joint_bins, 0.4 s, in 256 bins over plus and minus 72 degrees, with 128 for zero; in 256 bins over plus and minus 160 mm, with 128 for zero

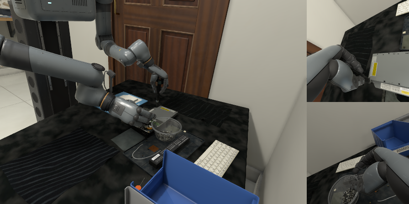R joints 37 44 -73 97 152 32 -18, 552 -1 628, 30 81 -50, 94 -35 1, 8, tips 17 29 123, 25 63 125, 6 44 75, -13 40 66. L joints -17 13 -26 112 -30 -79 68, 421 250 611, -3 4 -100, -74 -67 0, 8, tips 16 -34 123, 25 -58 124, 6 -59 124, -14 -43 56. Torso joints 527. Base. Camera 883 -468 960, -50 74 -44, 81 59 7

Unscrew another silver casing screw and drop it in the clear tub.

128 128 128 128 128 128 128 22 128 128 128 128 128 128 128 128 128 128 128 128 126 146 126 138 148 141 107 0 128 128 128 128 128 128 128 128 128 128 128 128 128 128 128 128
